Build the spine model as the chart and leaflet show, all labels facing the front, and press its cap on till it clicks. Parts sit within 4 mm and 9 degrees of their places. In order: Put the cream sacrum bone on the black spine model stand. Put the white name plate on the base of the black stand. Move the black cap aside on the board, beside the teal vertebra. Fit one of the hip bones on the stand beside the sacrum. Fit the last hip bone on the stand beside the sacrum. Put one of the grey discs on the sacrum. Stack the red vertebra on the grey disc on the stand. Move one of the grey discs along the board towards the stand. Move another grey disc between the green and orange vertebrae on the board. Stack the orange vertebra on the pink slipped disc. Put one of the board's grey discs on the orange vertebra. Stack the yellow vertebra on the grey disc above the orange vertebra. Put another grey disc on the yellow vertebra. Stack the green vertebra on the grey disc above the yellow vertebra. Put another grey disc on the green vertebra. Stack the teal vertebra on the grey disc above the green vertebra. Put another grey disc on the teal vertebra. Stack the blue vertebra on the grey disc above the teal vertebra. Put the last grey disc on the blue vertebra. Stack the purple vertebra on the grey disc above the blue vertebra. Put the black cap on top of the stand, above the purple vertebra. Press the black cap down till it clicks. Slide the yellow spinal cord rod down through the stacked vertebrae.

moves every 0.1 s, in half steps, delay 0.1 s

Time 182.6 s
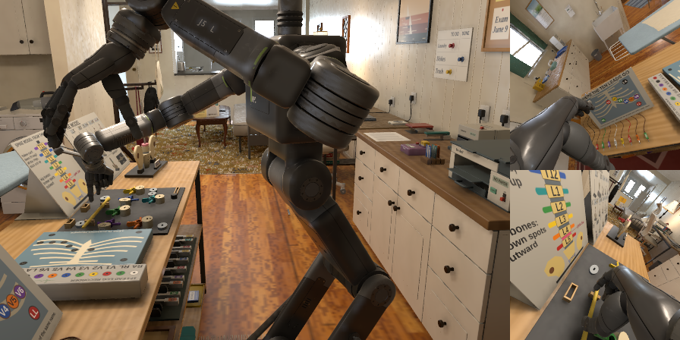C517 R361619579486599500493499600034t515513624i515580625m506543574r490540565l479539559e425555598 L437533407502600498596499529096t515512623i521394624m504394625r487393622l472396602e517522387

R503514396499482498500
R501512424499488498500
R499510450
R495510472498498501500
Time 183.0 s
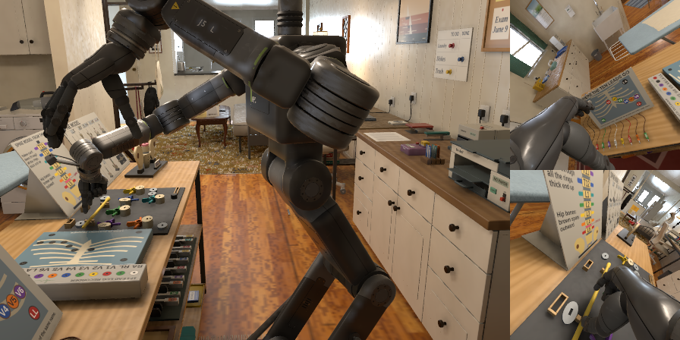C517 R363620562487599499484499599034t515513624i515580625m506543574r490540566l479539559e424557589 L437533407502600498596499529096t515512623i521394624m504394625r487393622l472396602e517522387

hold
R492508496499498498500
hold
hold
